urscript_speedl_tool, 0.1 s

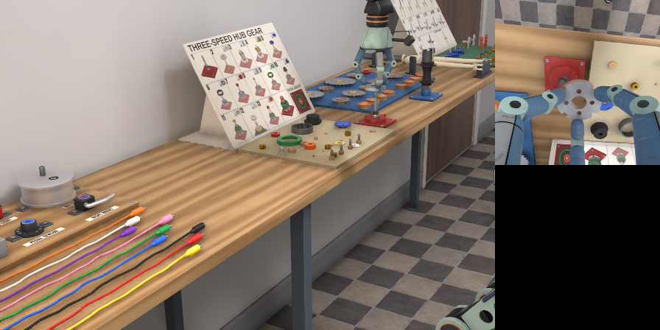R 334 421 1857, -1 100 0, -86 -1 -50, 43, tips 0 -26 146, 27 16 147, -28 16 147. Base. Camera 551, -1 33 94, 100 4 0

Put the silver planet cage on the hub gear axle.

speedl(in_tool([-0.065, -0.057, 0.002, 0.02, 0.04, 0.26]), a=5)
rq_move(204)
set_thumb([0.000, 0.000, 0.000])
set_index([0.000, 0.000, 0.000])
set_middle([0.000, 0.000, 0.000])
set_base([0.000, 0.000, 0.00])
